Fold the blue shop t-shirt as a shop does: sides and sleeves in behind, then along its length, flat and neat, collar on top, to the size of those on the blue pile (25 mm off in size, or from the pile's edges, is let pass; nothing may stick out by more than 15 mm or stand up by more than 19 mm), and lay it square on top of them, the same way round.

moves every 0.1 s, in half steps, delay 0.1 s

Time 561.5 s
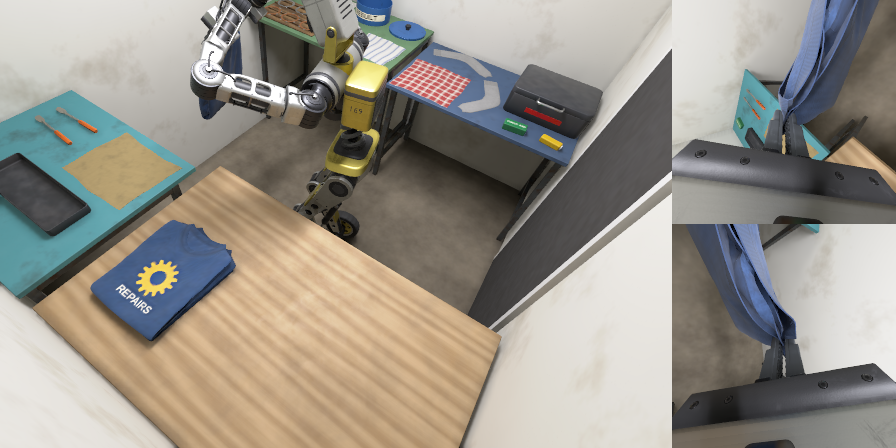C553 R419664602435572523432431524006e492648646 L402664555435572523568569476006e425645473

L496502499 B507500528
R498500500500498500500 B509500536
R500498498 B510500543
L500500498 B511501549
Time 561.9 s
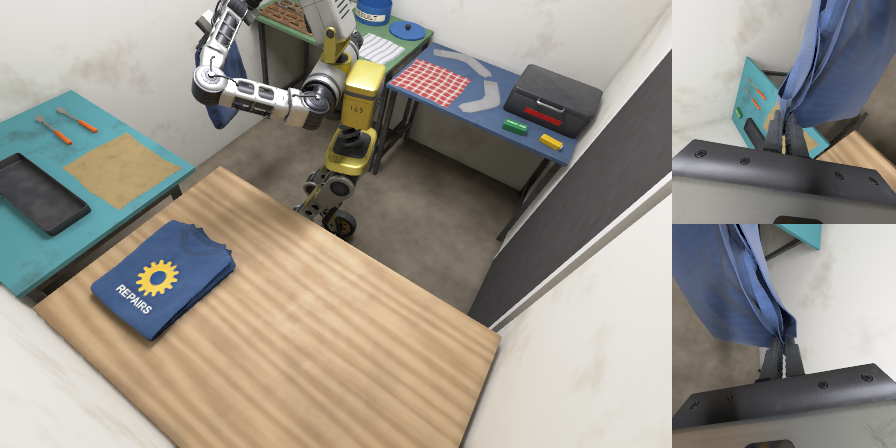C553 R410664593433572516430431517006e477648643 L397664544433572517570569482006e429645464

R500500498 B512501555
B514501562
B515501567
B515501571
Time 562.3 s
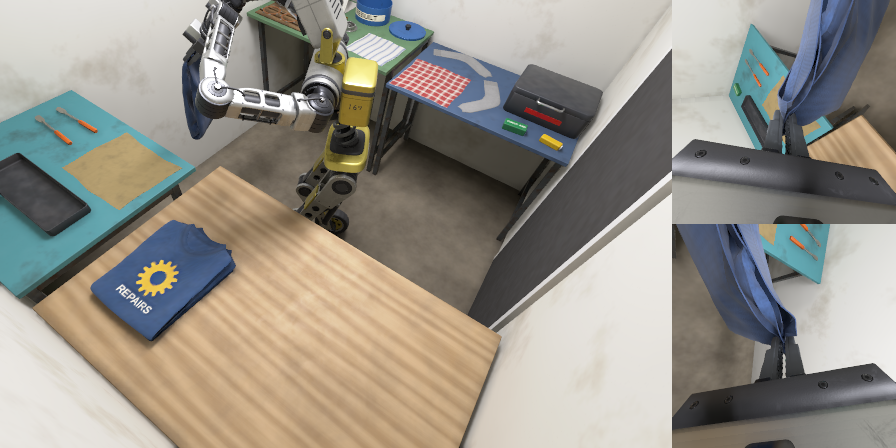C553 R397664575431572506428431506006e458648636 L392664525431572507572569493006e434645453

L500500498 B516501575
B517501578
R500500498 B517501580
B517501582
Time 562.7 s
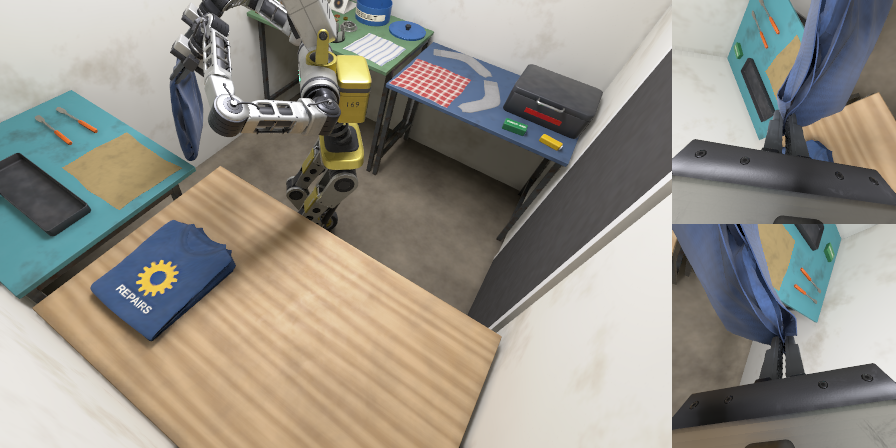C553 R382664543432573489428431488006e422648614 L390664493432572489571569511006e451645431

L502498500 B518501583
B518501582
B518502581
B518502580
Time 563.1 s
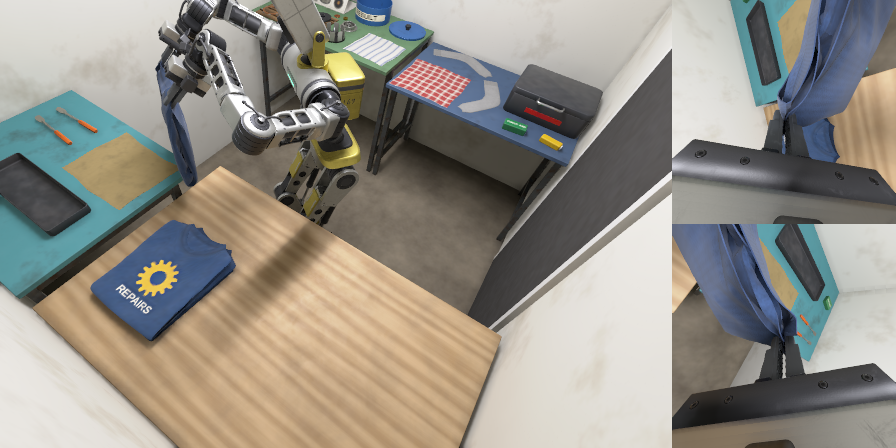C553 R376664512436573474433431473006e402648595 L395664466436572474567569526006e465645421

R502498500 B517501578
B516501575
B515501571
B514501566
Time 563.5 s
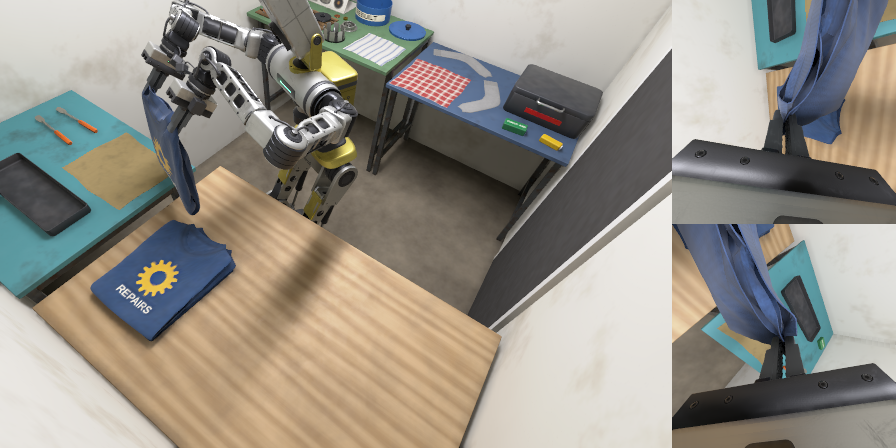C553 R377664479444573460441431457006e383648565 L406664438444572460559569542006e486645411

L500500500500500500490 B513501560
B512501555
B511500549
R499500502 B509500542
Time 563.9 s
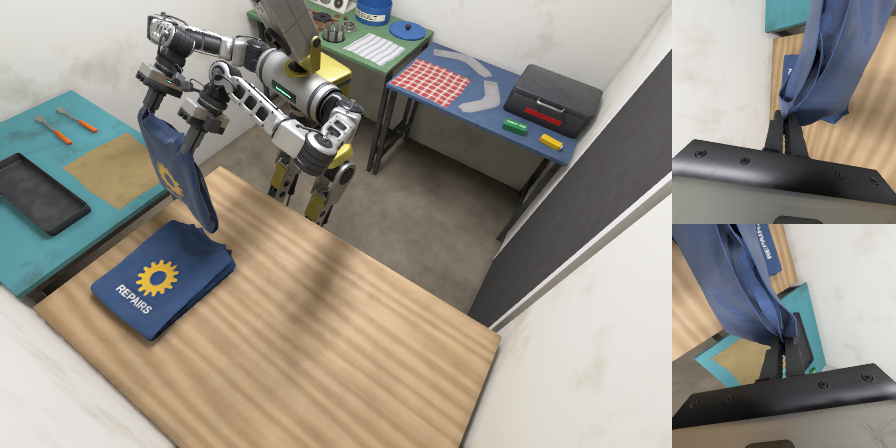C553 R383664453453573450450431447006e374648539 L420664419452572450550569552005e503645407

L499498502 B507500534
B506500527
R500498502 B504500520
B502500512
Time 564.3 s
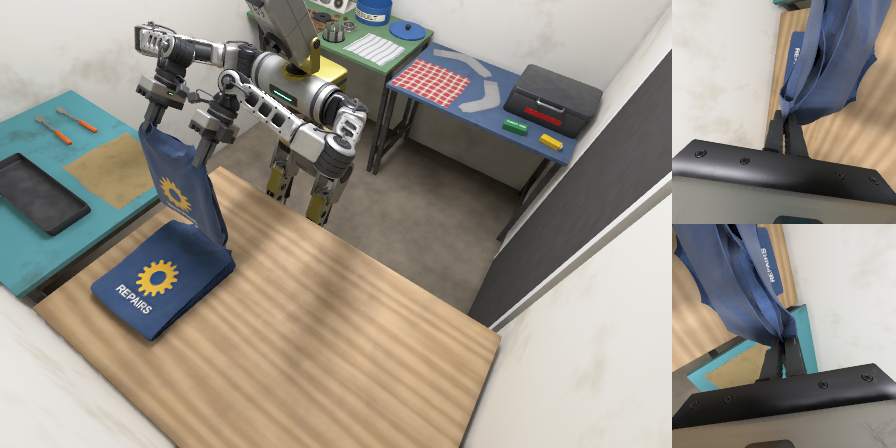C553 R389664440458572445456431442006e370648524 L429664409458572445544569557005e513645406

L499500502
hold
R499500502
hold
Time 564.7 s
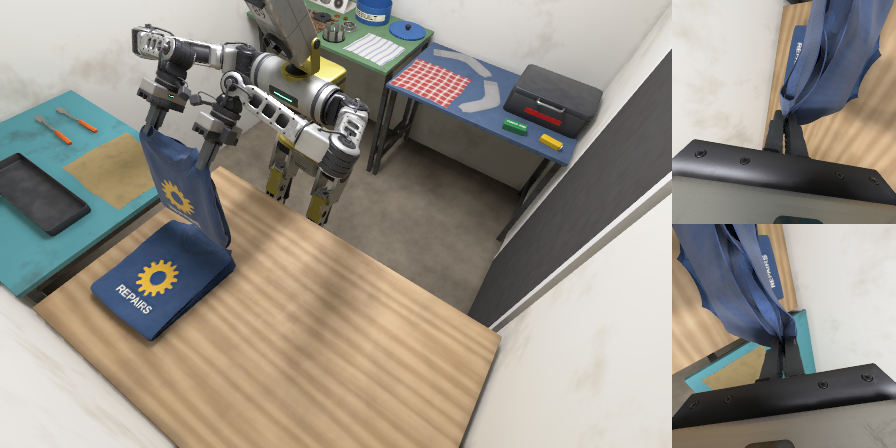C553 R390664437460572444458431441006e370648521 L431664408459572444543569558005e515645407

hold
hold
hold
L500500500
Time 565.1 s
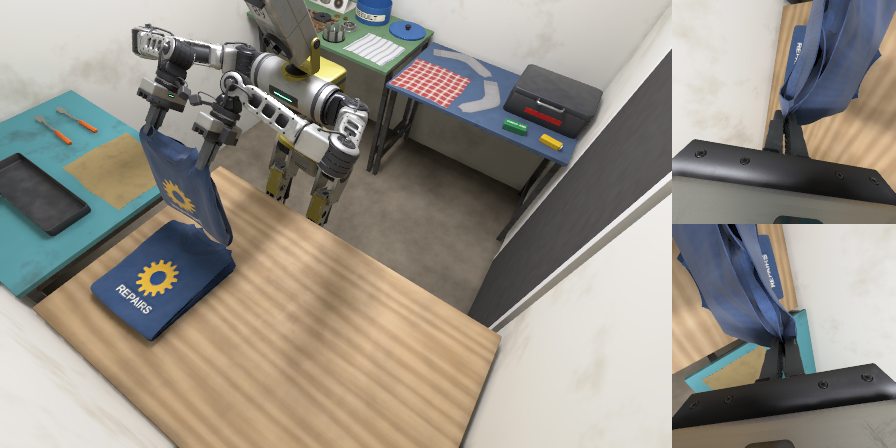C553 R390664437460572444458431441006e370648521 L431664408459572444543569558005e515645407

hold
hold
hold
hold
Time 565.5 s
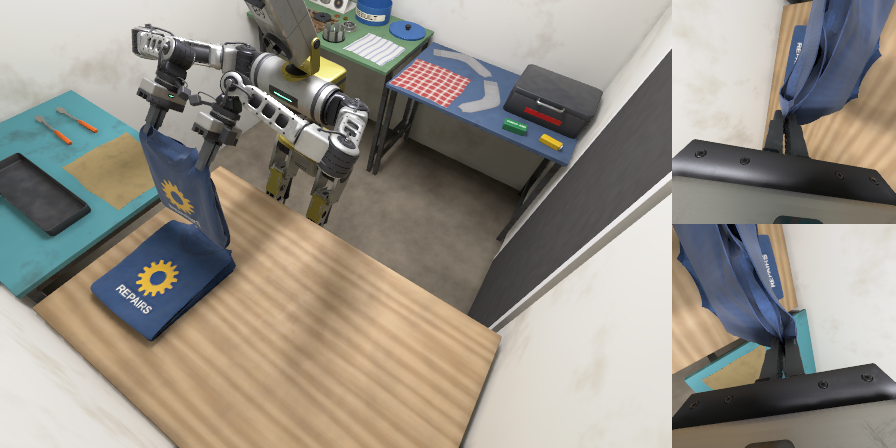C553 R390664437460572444458431441006e370648521 L431664408459572444543569558005e515645407

hold
hold
hold
hold
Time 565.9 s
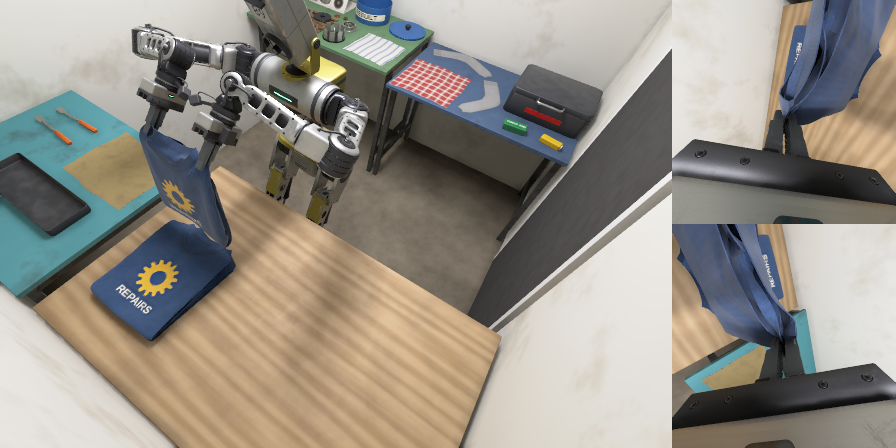C553 R390664437460572444458431441006e370648521 L431664408459572444543569558005e515645407

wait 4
B501500500
B510500502
B525500504
B539500507
B544500508
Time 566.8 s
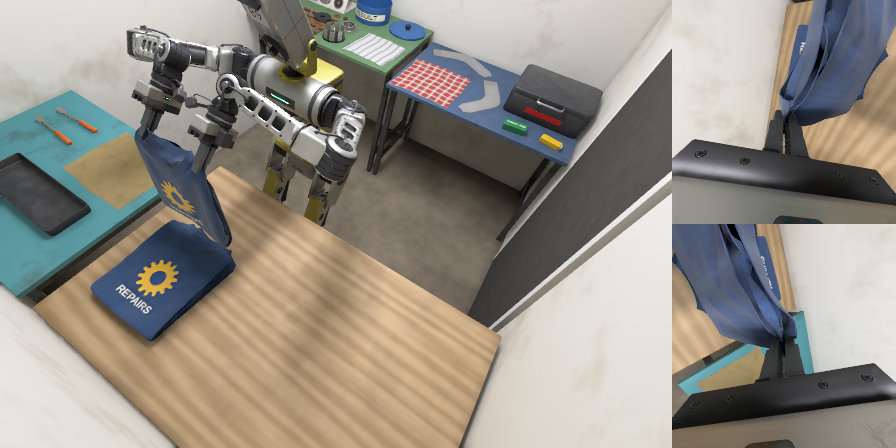C553 R387664432460572444458431441006e367648517 L428664402459572444543570558005e513645403

B539500507
B525500504
hold
hold
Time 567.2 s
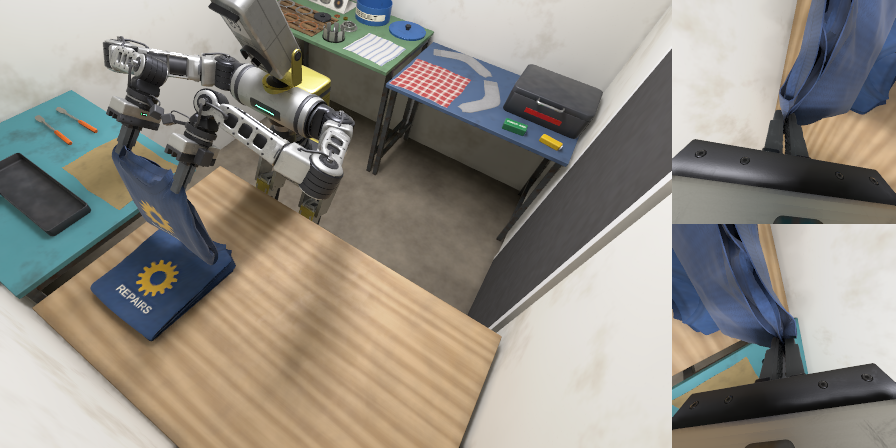C553 R380665417461573443459431440006e357648501 L421665388461573443542569559005e505645390

hold
hold
hold
hold
